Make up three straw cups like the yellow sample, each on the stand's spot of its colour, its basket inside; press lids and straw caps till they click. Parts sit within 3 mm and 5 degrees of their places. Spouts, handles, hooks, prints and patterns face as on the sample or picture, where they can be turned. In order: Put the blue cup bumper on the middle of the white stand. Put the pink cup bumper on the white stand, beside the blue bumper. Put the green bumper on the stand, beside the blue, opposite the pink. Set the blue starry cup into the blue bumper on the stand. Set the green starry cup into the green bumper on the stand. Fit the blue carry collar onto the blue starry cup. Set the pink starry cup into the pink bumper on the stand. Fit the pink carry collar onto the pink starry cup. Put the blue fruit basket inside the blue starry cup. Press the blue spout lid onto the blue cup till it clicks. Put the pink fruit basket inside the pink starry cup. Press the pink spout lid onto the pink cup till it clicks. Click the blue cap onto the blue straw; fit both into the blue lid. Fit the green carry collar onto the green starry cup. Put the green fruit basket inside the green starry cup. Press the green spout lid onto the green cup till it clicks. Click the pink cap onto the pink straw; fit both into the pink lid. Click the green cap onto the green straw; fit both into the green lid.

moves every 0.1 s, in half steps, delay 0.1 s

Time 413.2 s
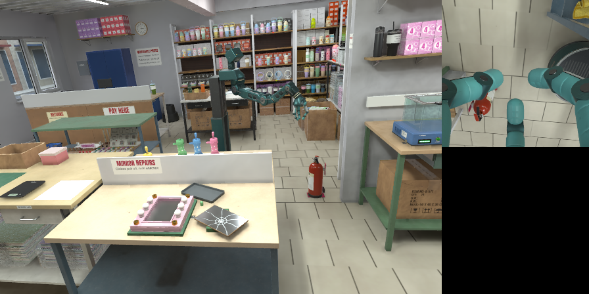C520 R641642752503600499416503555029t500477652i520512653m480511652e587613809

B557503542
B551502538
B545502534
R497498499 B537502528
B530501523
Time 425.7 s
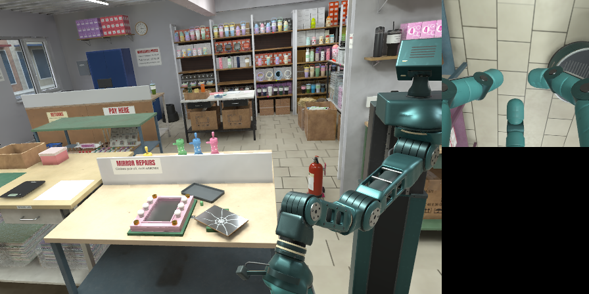C520 R517642356499600497560504580029t500477652i520512653m480511652e577613407

B557496436
R498502501 B560496433
B563496429
B565495427
B568495422
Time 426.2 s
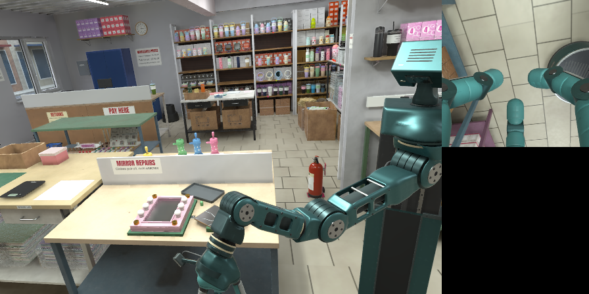C520 R480642365498600497577503564029t500477652i520512653m480511652e550613399

B569495421
B572494419
B574494417
B575494416
R496502501 B576493414
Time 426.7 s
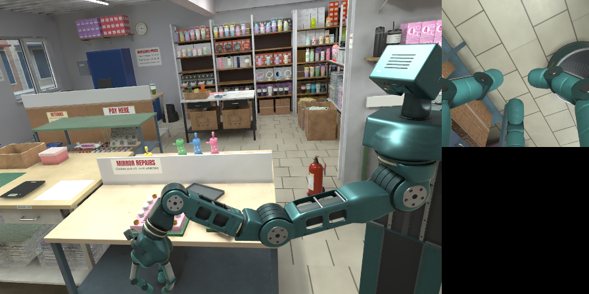C520 R439641388497600498592504538029t500477652i520512653m480511652e516613400

B577493412
B578493414
B578493414
R501500502 B579493411
B578493413
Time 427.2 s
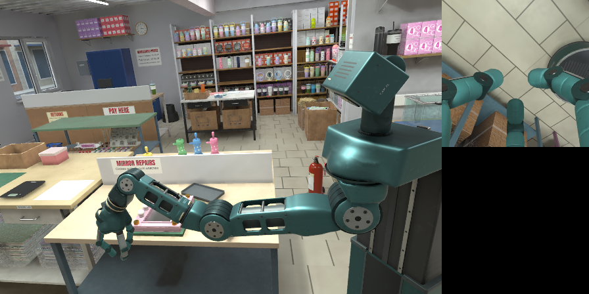C520 R404642424497600499600503507029t500477652i520512653m480511652e481613411

B577493413
B577493413
B576493415
B574493418
B572493420
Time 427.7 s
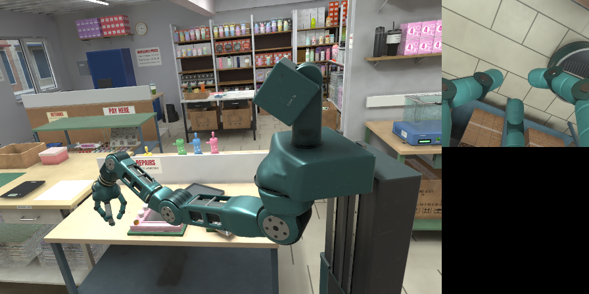C520 R383642471496600500597503474029t500477652i520512653m480511652e451613433

B571494422
B569494425
B566495429
B564495432
B562496435
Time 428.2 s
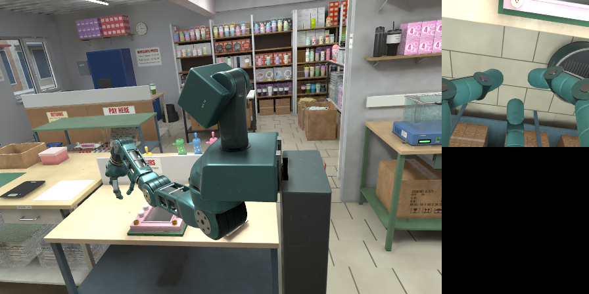C520 R377642518497600501584503447029t500477652i520512653m480511652e432613461

R502498499 B559496437
B556496441
B552497445
B549497450
B545498454
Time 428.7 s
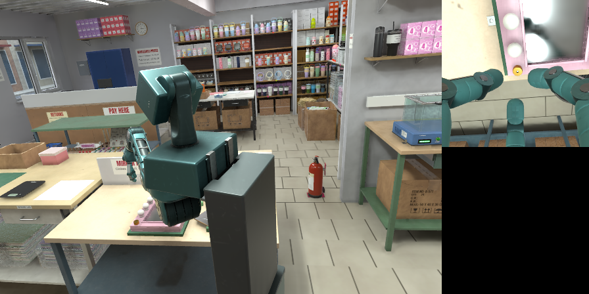C520 R383642556497600502569503427029t500477652i520512653m480511652e422613488

B542498458
B538499463
R499500498 B533499467
B529499471
R501498497 B525499475
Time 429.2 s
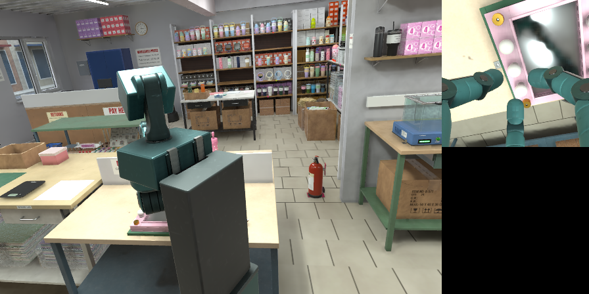C520 R392642581497600502556503417029t500477652i520512653m480511652e419613507

B520500481
B516500486
R499498496 B512500489
R499498498 B508500492
hold
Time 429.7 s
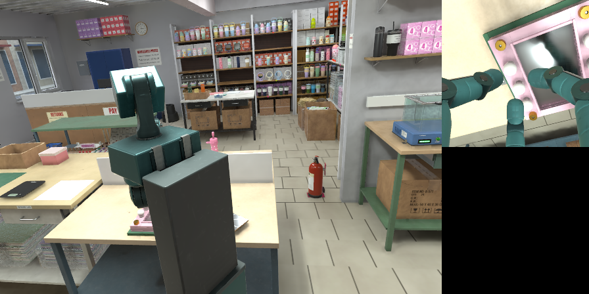C520 R397642592497600502549503413029t500477652i520512653m480511652e418613516

hold
hold
hold
hold
hold
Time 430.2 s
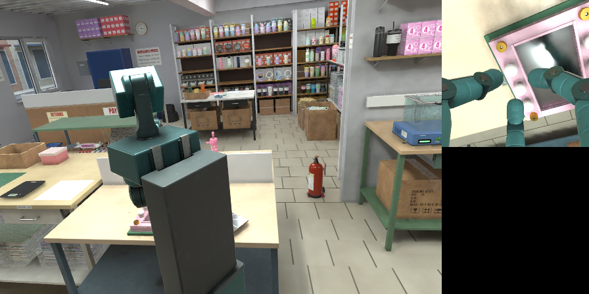C520 R397641592497600503549504413029t500477652i520512653m480511652e418613517

hold
hold
hold
R516510496
R535524491
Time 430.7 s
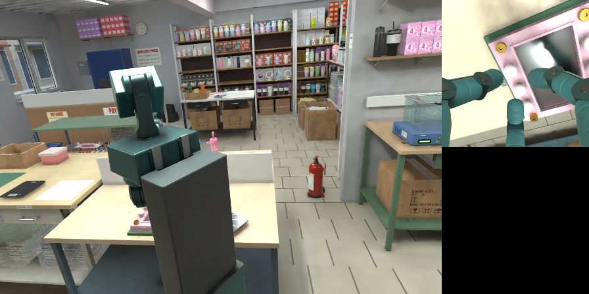C520 R397642592497600503549503413029t500477652i520512653m480511652e418613517

R565542486499502498500
R585554480
R598562477497502499500
R604566475497502499500
R606566474497504499500
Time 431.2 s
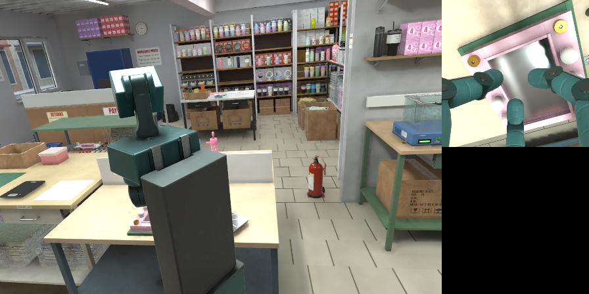C520 R414653588498600502548503412029t500477652i520512653m480511652e428628514

R604568475
R602568476499504498500
R605568477499506498500
R599568479
R586568480497504499500
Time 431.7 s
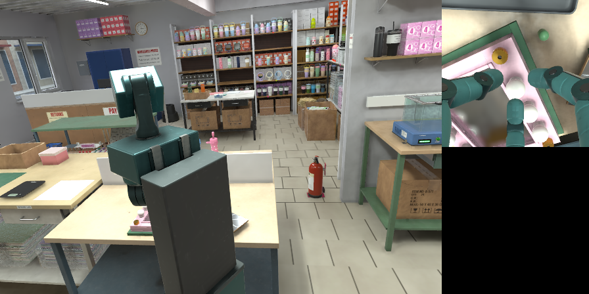C520 R442671582499600501544501410029t500477652i520512653m480511652e443642507

R559560486
R533546492
R512524498
R504510499
R500500500
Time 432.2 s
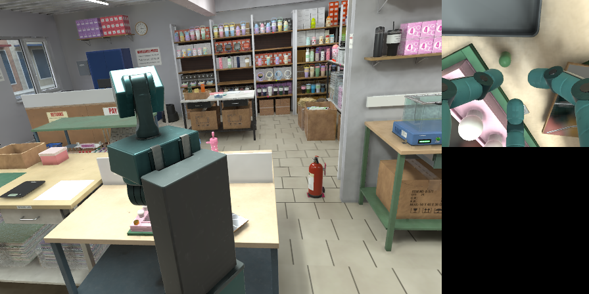C520 R456684579500600500543500410029t500477652i520512653m480511652e450647502

hold
hold
hold
R491514505
R483528511
R480538510
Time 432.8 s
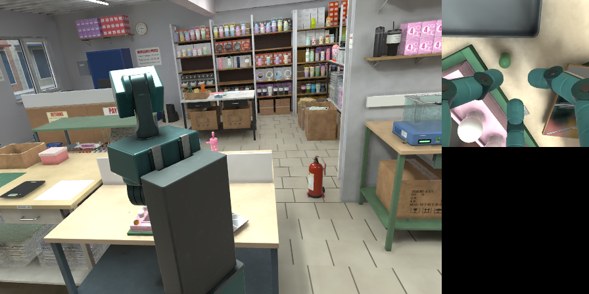C520 R456685579500600500543500410029t500477652i520512653m480511652e449647502

R486536508
R493524503
hold
R500500500
hold
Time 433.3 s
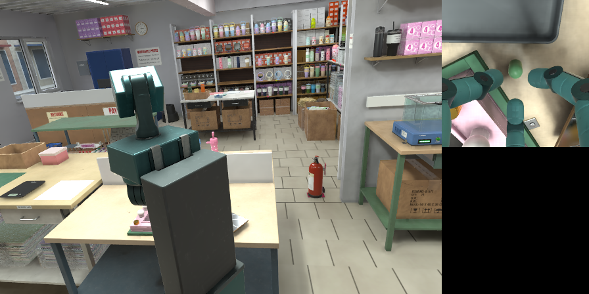C520 R453692581500600500543500410029t500477652i520512653m480511652e447648502

R500502500
R500516500500502500500
R500534500
R500542500
R500538500t500503500i497498500m502499500
R500530500502500499500t500505500i495497500m504497500
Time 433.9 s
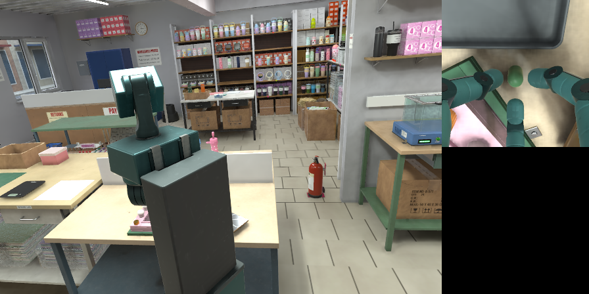C520 R453698581500600500542500409029t500477652i520512653m480511652e447649501

R500522500t500505500
R500512500t500505500i495497500m505497500
Rt500505500i495497500m505497500
Rt500505500i495497500m505497500
Rt500501499i498499499m501499499
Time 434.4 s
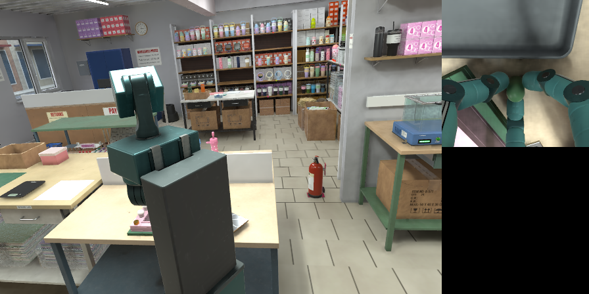C520 R453703581500600501542501409016t500484653i514508653m485508653e447650500

Rt500508495i488493492m512493493
Rt500517490i478487484m522487485
R500498500t500525485i469482475m531482476
R500482500t500533476i460477461m540477460
R500462500t500534475i460477460m541476459
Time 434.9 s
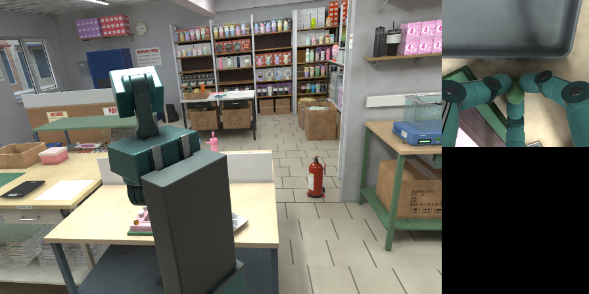C520 R453702581500600501542501409010t500487651i511507651m487507652e447650500

R500432500m541476458
R499408498
R500392500
R500386500
R500382500
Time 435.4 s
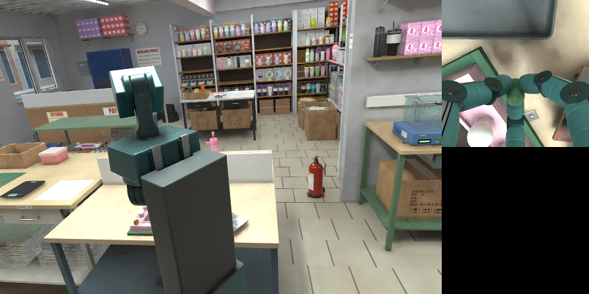C520 R453684581500600501542501409009t500488651i511506651m487507652e448646503

R499380498
R499380498
R500382500
R500388500
R500398500
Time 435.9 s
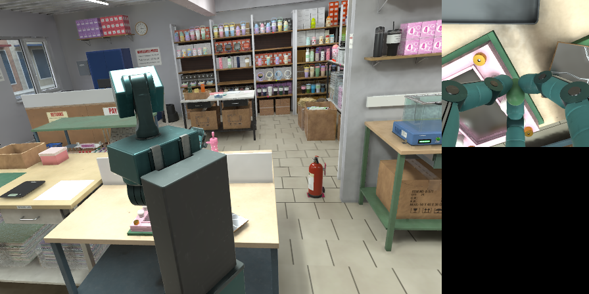C520 R453653581500600501542501409009t500488651i511506651m487507652e449632511

R499422498
R499448498
R500474500
hold
hold
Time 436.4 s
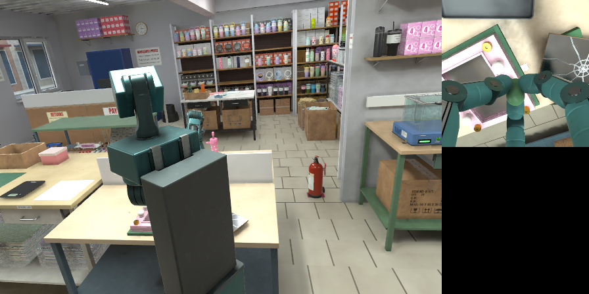C520 R453634581500600501542501409009t500488651i511506651m487507652e450620515

R500500500t500532476i460478461m542476457
hold
B499500501
Ri460478461 B496500505
Ri460479461 B492500510
Ri460479461 B487500515
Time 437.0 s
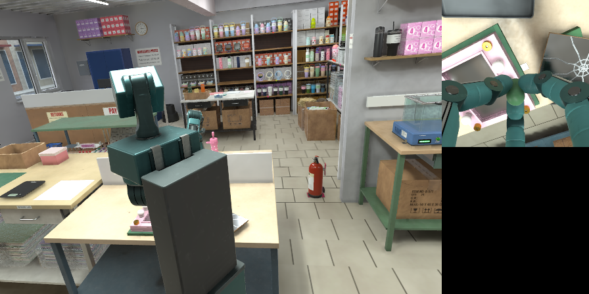C520 R452635580500600501543500410009t500488650i511506651m487507652e450620515

Ri460479461 B482500520
R501498497i460479461 B477500525
R499498498i460479461m542476456 B472499530
Ri460479461 B468499535
Rt499532476i460479461 B465499539
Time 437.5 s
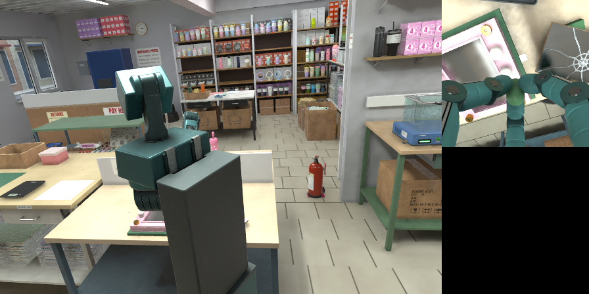C520 R446635573500600501551501414009t500488650i511506651m487507652e450620508

Rt499532476i460479461 B461498543
Rt499532476i460479461 B456498549
R499500498t499532476i460479461 B452498552
Rt499532476i460479461 B449497555
Rt499532476i460479461 B446497561
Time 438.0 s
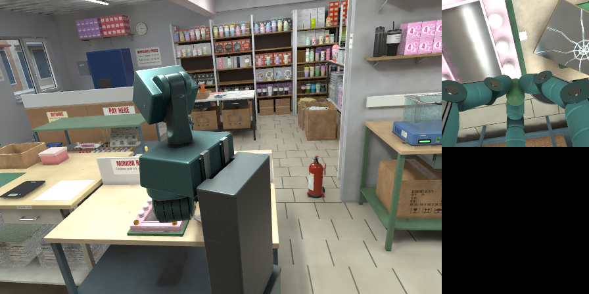C520 R438635556500600501565501424009t500488650i511506651m487507651e453620494

Rt499532476i460479461 B442496564
Rt499532477i460479461 B439496567
Rt499532477i460479461 B437496569
Rt499532476i460479461 B434495572
Rt499532476i460480461 B431495576
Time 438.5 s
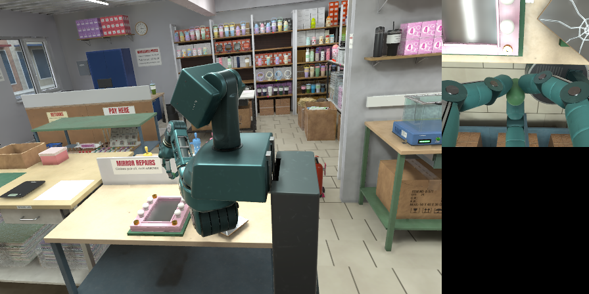C520 R431635531500600501581501442009t500488651i511506651m487507651e460620475

R500500500t499532476i460480461 B429495578
Rt499532477i460480462 B427494579
Rt499532477i460480462 B426494582
Rt499532476i460480461 B424494583
Rt499532476i460480461m542476455 B424494582
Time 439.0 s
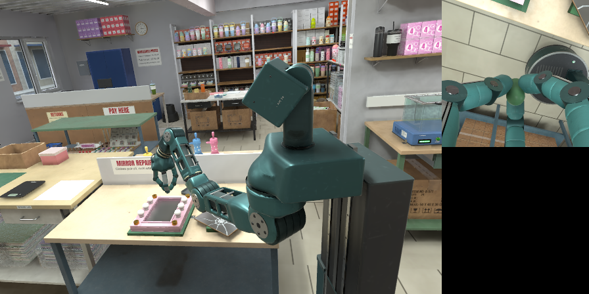C520 R430635499500600501595501468009t500488651i511506651m487507651e475620454

Rt499532476i460480461 B423493585
Rt499532477i460480462 B422493586
Rt499532477i460480462 B422493585
Rt499532477i460480462 B422493583
Rt499532477i460480462 B423493584
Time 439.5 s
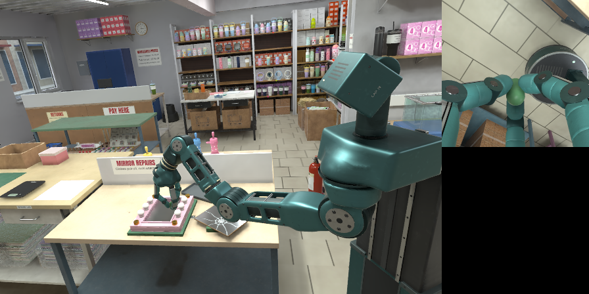C520 R441634467499600501600501499009t500488651i511506651m487507651e497620438

Rt499532477i460480462 B423493583
Rt499532477i460480462 B424493582
Rt499532477i460480462 B425494580
Rt499532477i460480462 B427494578
Rt499532477i460480462 B429494576
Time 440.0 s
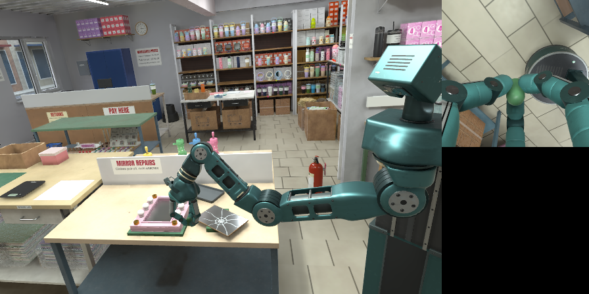C520 R461634440499600500595501530009t500488651i511506651m487507651e523620430

Rt499532477i460480462m542475454 B430494575
Rt499532477i460480462 B432495571
Rt499532477i460480462m542476455 B435495567
R499500503t499532477i460480462 B438496565
Rt499532477i460480462 B441496561
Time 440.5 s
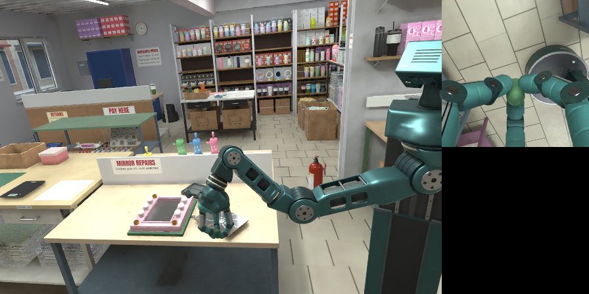C520 R484634422499600500583501556009t500488651i511506651m487507651e547620430

Rt499531477i460481462m542475454 B444497557
Rt499531477i460481462 B447497554
Rt499531477i460481462 B451497551
Rt499531477i460481462 B454498547
Rt499531477i460481462 B458498541
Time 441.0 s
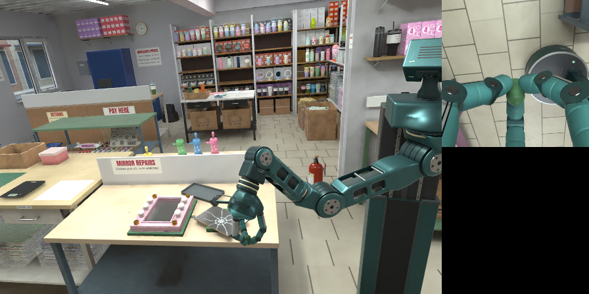C520 R506634413499600500569501573009t500488650i511506651m487507651e566620434

R498502501t499531477i460481462 B462498537
Rt499531477i460481462 B467499533
Rt499531477i460481462 B471499526
Rt499531477i460481462 B475499523
Rt499531478i460481463 B480500519
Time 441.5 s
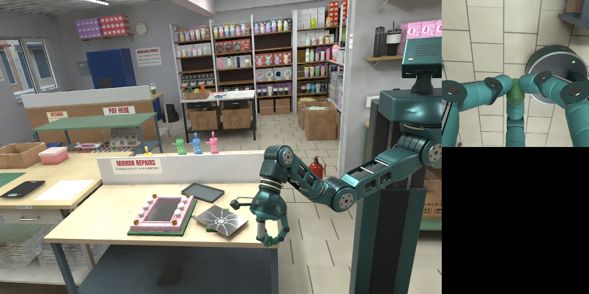C520 R521635410499600500558501581009t500488650i511506651m487507651e578620440

R497500499t499531478i460481463 B484500514
Rt499531477i460481463 B488500510
Rt499531477i460481463 B493500508
R500500500t499531477i460481463
Rt499531478i460481463
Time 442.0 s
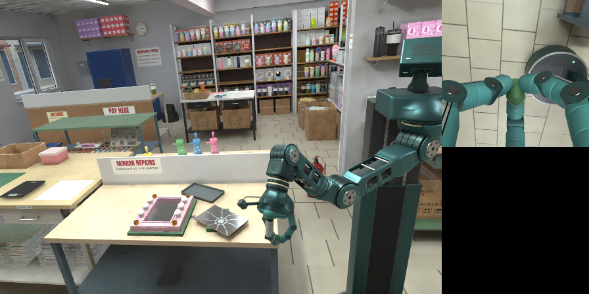C520 R525634412499600500555501584009t500488650i511506651m487507651e582620444

Rt499531478i460481463
Rt499531478i460481463
Rt499531478i460481463
Rt499531478i460481463
Rt499531478i460481464
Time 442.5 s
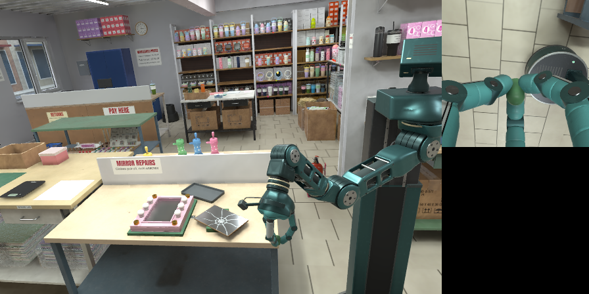C520 R525635411499600500554501584009t500488651i511506651m487507651e582620444

Rt499531478i460481464
Rt499531478i460481464
Rt499531478i460481464
Rt499531478i460481464
Rt499531478i460482464 B498500500
Rt499531478i460482464 B494500500
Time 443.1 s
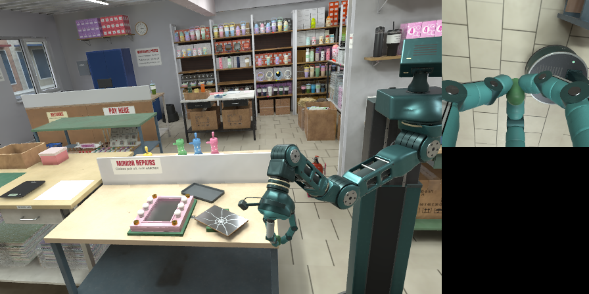C520 R525635411499600500554501584009t500488651i511506651m487507651e582620444

Rt499531478i460482464 B487500500
Rt499531478i460482464 B480500499
Rt499531478i460482464m542475453 B474500498
Rt499531478i460482464 B468500497
Rt499531478i460482464m542476454 B462500497
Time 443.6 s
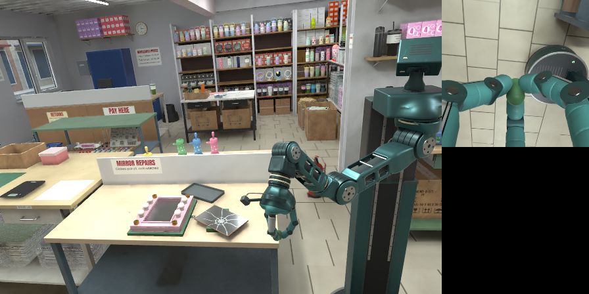C520 R527635418499600500554500584009t500488651i511506651m488507651e584620450

Rt499531478i460482464 B456501497
Rt499531478i460482464 B451501498
Rt499531478i460482464 B446501499
Rt499531478i460482464 B441500501
Rt499531478i460482464 B437500501
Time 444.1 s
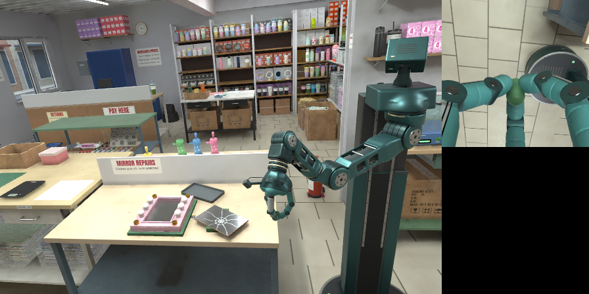C520 R531635444499600500554501584009t500488651i511506651m488507651e588620474

Rt499531478i460482464 B434500501
Rt498531478i460482464 B431500501
Rt498531478i460482464 B428500502
Rt498531478i460482464 B426500502
Rt498531478i460482464 B425500501
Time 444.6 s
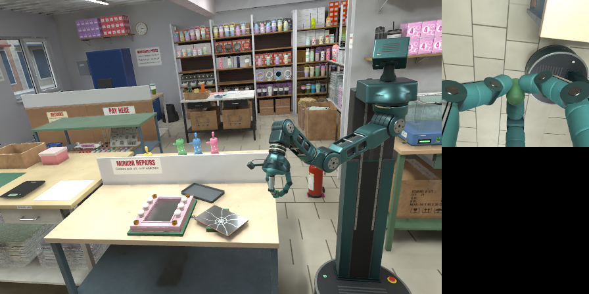C520 R538635479499600500554501584009t500488651i511506651m488507651e594620508

Rt498531478i460482464 B424500501
Rt498531478i460482464 B424500502
Rt498531478i460482464 B425500502
Rt498531478i460482464 B426500502
Rt498531478i460482464 B426500501
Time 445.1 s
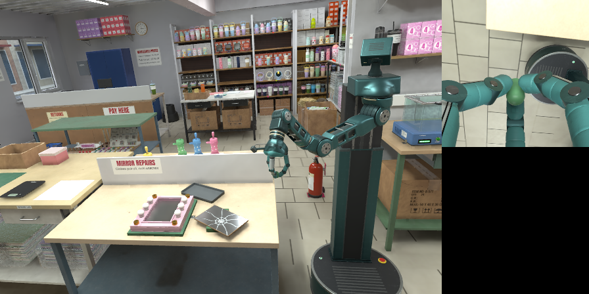C520 R545634517499600500553501585009t500488651i511506651m488507651e601620547

Rt498531478i460482464 B429500501
Rt498531478i460482464 B432500501
Rt498530478i460483464 B435500502
Rt498530478i460483464 B438500502
Rt498530479i460483465 B442500501
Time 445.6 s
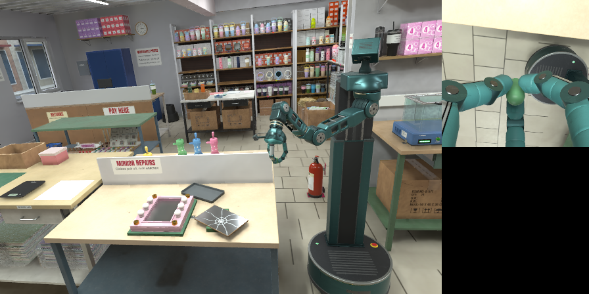C520 R551634553499600500553501585009t500488651i511506651m488507651e607620583

Rt498530479i460483465 B447500501
Rt498530479i460483465 B452500501
Rt498530479i460483465 B457500501
Rt498530479i460483465 B464500501
Rt498530478i460483465m542475453 B469500501
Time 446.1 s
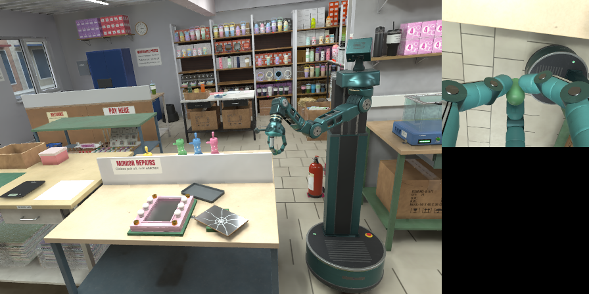C520 R556634578499600499552501585009t500488651i511506651m488507651e612620610

Rt498530479i460483465 B475500500
Rt498530479i460483465 B482500500
Rt498530479i460483465 B489500500
Rt498530479i460483465
Rt498530479i460483465
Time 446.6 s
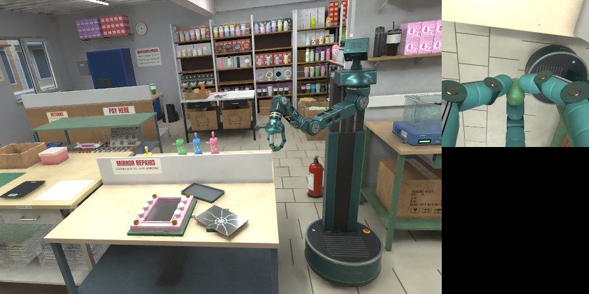C520 R557634588499600499553501585009t500488651i511506651m488507651e614620621

Rt498530479i460483465
Rt498530479i460483465
Rt498530479i460483465
Rt498530479i460483465
Rt498530479i460483465
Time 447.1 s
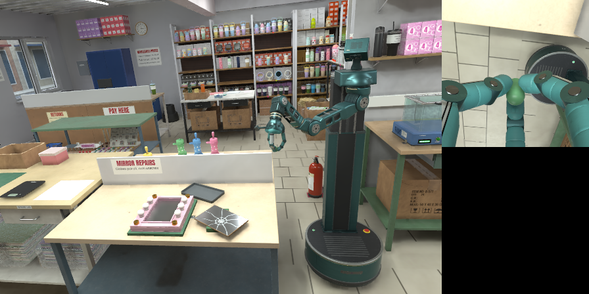C520 R557635587499600500552501585009t500488651i511506651m488507651e614620621

Rt498530479i460483466
Rt498530479i460483466
Rt498530479i460483466
Rt498530479i460483465
Rt498530479i460483465 B499500501
Rt498530479i460483465 B495500504
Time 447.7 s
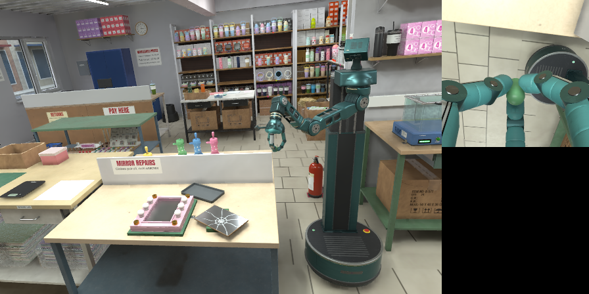C520 R557635587499600500552501585009t500488651i511506651m488507651e614620621

Rt498530479i460483465 B489500509
Rt498530479i460483465 B483500515
Rt498530479i460483465 B476500520
Rt498530479i460483466 B470499524
R503498501t498530479i460483465 B464499529
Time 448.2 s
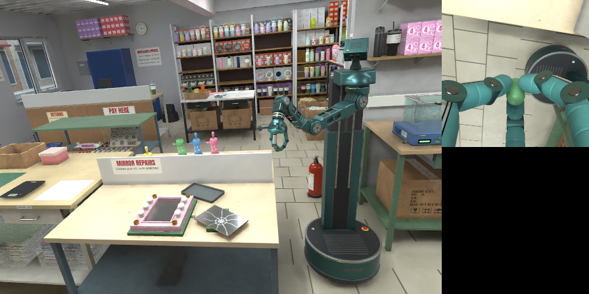C520 R562635588499600500549500587009t500488651i511506651m488507651e617620625

Rt498530479i460483465 B459499533
Rt498530479i460483465 B454499537
Rt498530479i460484465 B449498543
Rt498530479i460484465 B444498547
Rt498530479i460484465 B440497550
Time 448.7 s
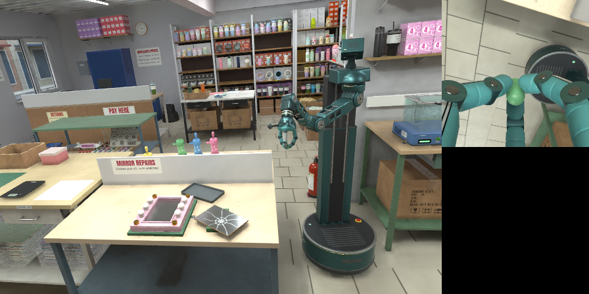C520 R576635594499600500538500593009t500488651i511506651m488507651e626620637

Rt498530479i460484465 B437497552
Rt498530479i460484465 B434496555
Rt498530479i460484465 B430496557
Rt498530479i460484465m542475452 B428496558
Rt498530479i460484465 B426496559
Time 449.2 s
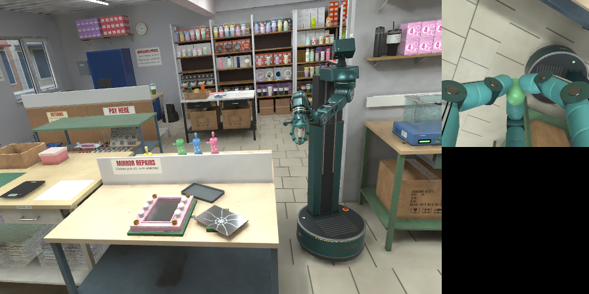C520 R596635606499600500518501598009t500488651i511506651m488507651e636620658

Rt498530480i460484466 B425496562
R500500500t498530480i460484466 B424495563
Rt498530480i460484466 B424495563
Rt498530479i460484466 B423495562
Rt498530479i460484466 B424495560
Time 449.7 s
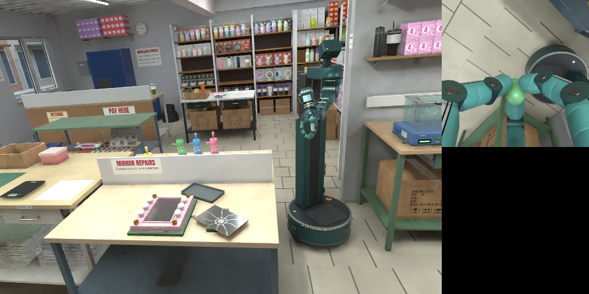C520 R615634625499600499496501600009t500488651i511506651m488507651e642620685

Rt498530479i460484466 B426496559
Rt498530479i460484466 B428496558
Rt498530479i460484466 B431496557
Rt498530479i460484466 B433496556
Rt498530479i460484466 B436496552
